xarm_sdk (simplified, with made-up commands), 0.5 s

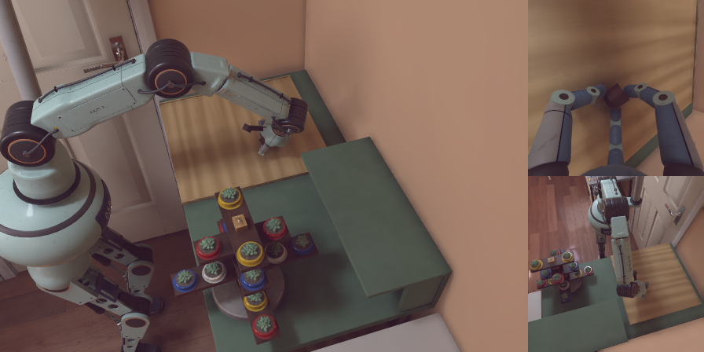R 554 175 36, -24 50 -83, 57 77 29, 29, tips 0 -24 145, 19 10 145, -19 10 145. Base. Camera 473 -899 1130, 4 65 -76, 99 -11 -4
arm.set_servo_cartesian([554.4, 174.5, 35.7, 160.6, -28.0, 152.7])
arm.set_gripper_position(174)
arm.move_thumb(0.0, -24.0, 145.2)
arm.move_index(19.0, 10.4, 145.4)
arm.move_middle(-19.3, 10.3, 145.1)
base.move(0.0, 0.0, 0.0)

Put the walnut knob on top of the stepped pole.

arm.set_servo_cartesian([553.5, 175.5, 39.8, 170.2, -10.8, 149.5])
arm.set_gripper_position(83)
arm.move_thumb(0.0, -14.0, 141.2)
arm.move_index(7.5, 3.3, 140.0)
arm.move_middle(-7.3, 3.3, 139.1)
